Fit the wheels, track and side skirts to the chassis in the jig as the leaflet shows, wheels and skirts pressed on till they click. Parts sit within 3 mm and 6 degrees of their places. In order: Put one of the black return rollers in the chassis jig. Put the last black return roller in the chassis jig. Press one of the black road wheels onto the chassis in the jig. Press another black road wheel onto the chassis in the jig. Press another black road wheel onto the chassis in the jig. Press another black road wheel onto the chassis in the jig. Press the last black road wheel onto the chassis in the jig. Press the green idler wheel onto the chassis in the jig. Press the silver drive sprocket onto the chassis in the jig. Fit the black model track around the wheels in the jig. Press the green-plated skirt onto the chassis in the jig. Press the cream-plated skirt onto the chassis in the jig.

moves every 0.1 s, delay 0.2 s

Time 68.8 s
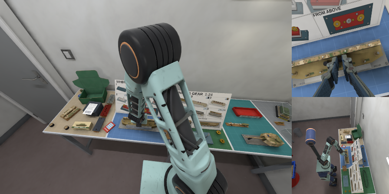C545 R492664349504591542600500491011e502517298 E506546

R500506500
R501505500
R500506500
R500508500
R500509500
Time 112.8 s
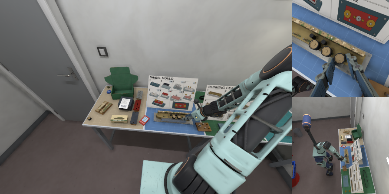C545 R582666358474590535580500560035e584525299 E506546

hold
hold
R500488500500501500510
R499475501499503500500
R491467504497509499500
R479467508495513499500
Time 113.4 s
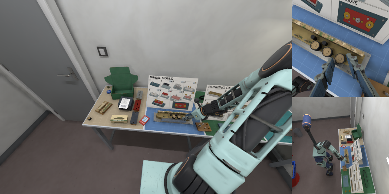C545 R582663358475590535581500559039e582523298 E506546

R463477514496507499500
R451489518497498499500
R447495520498494499500
R444495519499494499500
R443495515499494499500
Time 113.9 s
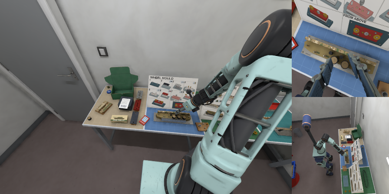C545 R564650365480593531586501551045e562513298 E506546

R443495510499494500500
R442496505499494500500
R443496500499494499500
R442497496500494499500
R442497494500495500500e470497497
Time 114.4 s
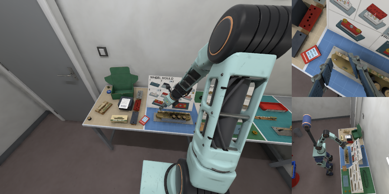C545 R532648371478594527579501561045e546511301 E506546

R442497492500495500500
R442497492500494499500
R442498491500494499500
R443499491500496500500
R443500491500496500500
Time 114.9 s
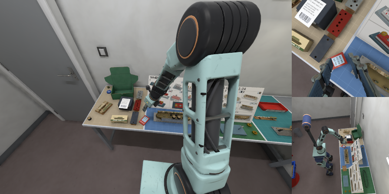C545 R500646367477594525573500569045e528510299 E506546

R441500492501496500500
R442500493501496500500
R442501494501496500500
R442502496
R442502497501499501500e462514491
